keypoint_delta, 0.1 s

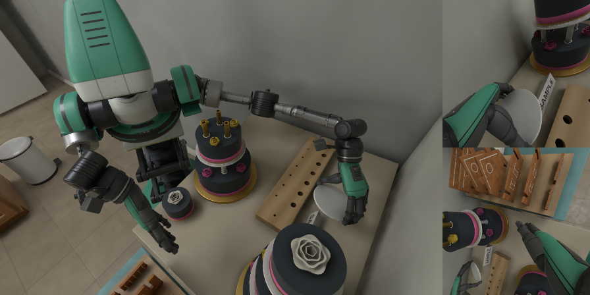R -133 454 246, 91 34 24, -18 85 -50, 29, tips 56 104 74, 27 143 96, 4 153 102, -18 145 97, -40 120 88. L 263 608 333, -27 96 0, -30 -8 95, 96, tips 15 19 119, 21 -110 121, 4 -111 123, -12 -108 121, -28 -104 102. Base. Camera 678, -8 71 70, 99 11 0

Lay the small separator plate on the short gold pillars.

R500500500499504497500496502t500500499m500500500r500500500l499502497 L474482503530510500542502503t499494502i499509503m500507501r500502501l500499500 B500500500
